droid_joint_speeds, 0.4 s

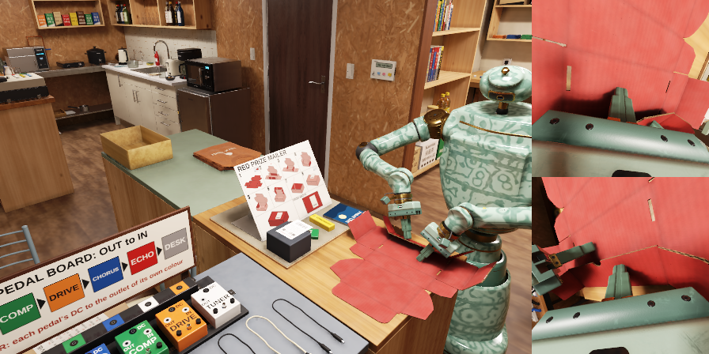R joints 67 41 -78 115 76 -69 91, 471 -60 38, 28 48 -83, 9 -88 -47, 0. L joints 89 29 -104 99 81 -53 102, 520 31 16, 26 -41 -87, 10 -89 44, 0. Torso joints 288. Base. Camera 1557 582 814, -53 -74 -42, -81 59 -2

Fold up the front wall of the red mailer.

[0.00, 0.01, 0.00, 0.02, 0.00, -0.01, 0.02, 1.00, 0.20, 0.12, 0.09, 0.12, 0.25, -0.12, -0.03, 0.72, 0.001, 0.000, 0.000, 0.000]
